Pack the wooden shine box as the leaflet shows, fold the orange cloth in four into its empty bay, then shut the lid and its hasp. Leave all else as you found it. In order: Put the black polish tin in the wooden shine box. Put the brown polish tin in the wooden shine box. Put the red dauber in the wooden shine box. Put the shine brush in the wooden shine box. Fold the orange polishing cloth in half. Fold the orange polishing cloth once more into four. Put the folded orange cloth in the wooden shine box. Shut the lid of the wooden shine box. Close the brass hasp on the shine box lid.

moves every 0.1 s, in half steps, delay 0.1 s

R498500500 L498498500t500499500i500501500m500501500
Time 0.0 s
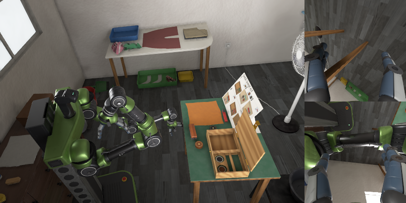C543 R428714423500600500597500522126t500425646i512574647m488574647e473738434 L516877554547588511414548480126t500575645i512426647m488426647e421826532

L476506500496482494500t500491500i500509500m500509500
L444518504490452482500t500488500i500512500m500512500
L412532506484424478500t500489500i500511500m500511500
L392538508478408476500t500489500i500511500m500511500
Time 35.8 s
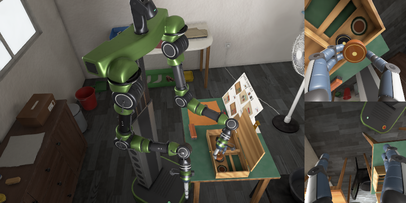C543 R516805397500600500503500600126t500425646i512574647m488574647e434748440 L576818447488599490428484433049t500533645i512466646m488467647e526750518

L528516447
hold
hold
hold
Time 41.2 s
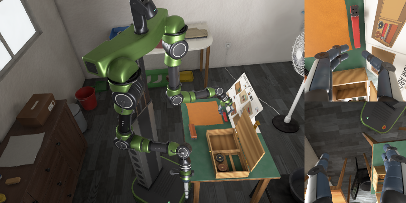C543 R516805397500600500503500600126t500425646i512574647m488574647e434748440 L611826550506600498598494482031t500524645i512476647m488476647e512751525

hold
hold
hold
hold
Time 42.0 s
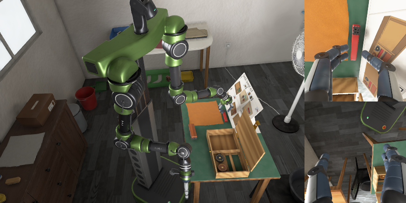C543 R516805397500600500503500600126t500425646i512574647m488574647e434748440 L613831557506600500600494496031t500524645i512476647m488476647e516751526

L499554498t500495500i500506500m500506500
L499548498t500495500i500506500
L498534501t500495500i500506500m500506500
Lt500495500i500503500m500503500
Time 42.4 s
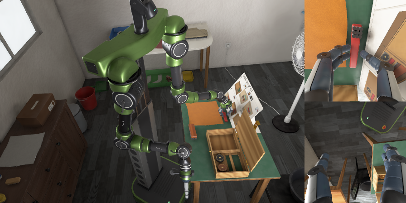C543 R516805397500600500503500600126t500425646i512574647m488574647e434748440 L613840557506600500600494497022t500520645i512481647m488481647e519751528

Lt500496499i500504499m500503499
Lt500488495i500509496m500508496
Lt500481491i500515494m500514494
Lt500479490i500517493m500516493
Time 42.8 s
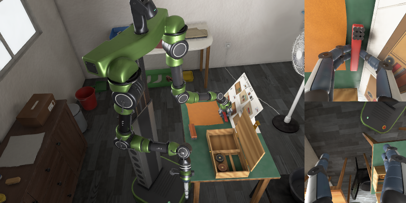C543 R516805397500600500503500600126t500425646i512574647m488574647e434748440 L613843557506600500600494497018t500518646i512483647m488483647e520751528

Lm500516494
L498496501
L498478501m500517494
L496458501
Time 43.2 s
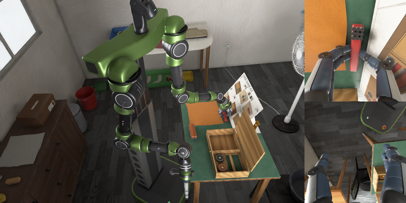C543 R516805397500600500503500600126t500425646i512574647m488574647e434748440 L613843557506600500600494497016t500517644i512483647m488484646e520751528

L498438501
L496432499
L496430499
L496432499
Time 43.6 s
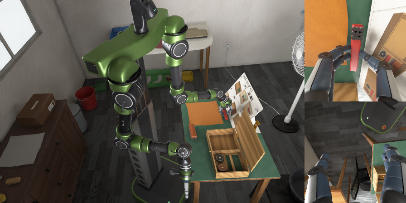C543 R516805397500600500503500600126t500425646i512574647m488574647e434748440 L613835557506600500600494497016t500517644i512483647m488483647e517751527

L496450499
hold
hold
hold
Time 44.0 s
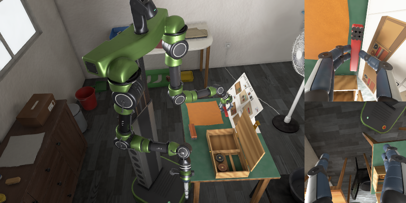C543 R516805397500600500503500600126t500425646i512574647m488574647e434748440 L613827557506600500600494497016t500517644i512483647m488483647e514751526

hold
L484486461509532512500
L471472419518566522500
L459464381528594530500
